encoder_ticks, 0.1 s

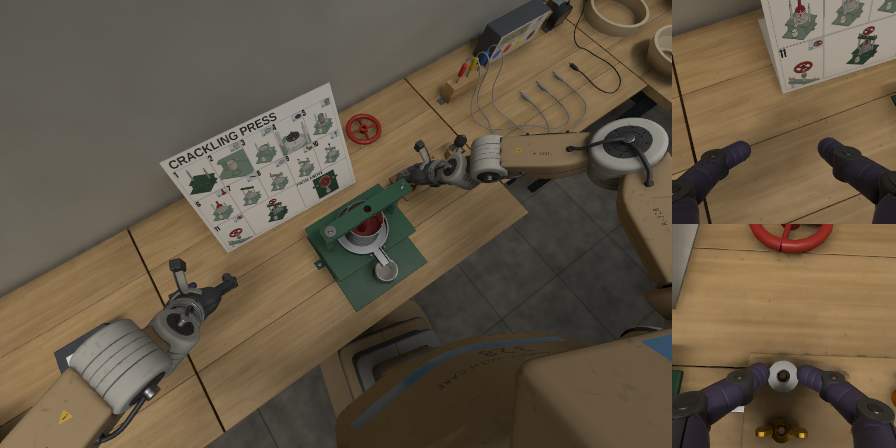R joints 89 22 -123 81 -32 -21 -137, 556 -186 47, 53 13 -84, 24 -97 0, 20, tips 0 -19 146, 0 17 146. L joints 124 71 -123 134 -65 -19 -126, 393 370 200, 50 -4 -87, -7 -100 0, 52, tips 0 35 146, 0 -34 147. Torso joints 514. Base. Camera 208 169 855, 31 -13 -94, -34 -94 1
3057,2296,644,2971,1682,1806,490,20,0,-19,146,0,17,146,3454,2854,653,3569,1312,1836,617,52,0,35,146,0,-34,147,514,0,0,2048

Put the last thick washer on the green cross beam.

3067,2299,649,2975,1669,1817,495,5,0,-16,145,0,12,145,3454,2853,653,3569,1312,1836,617,53,0,35,146,0,-35,147,514,0,0,2048
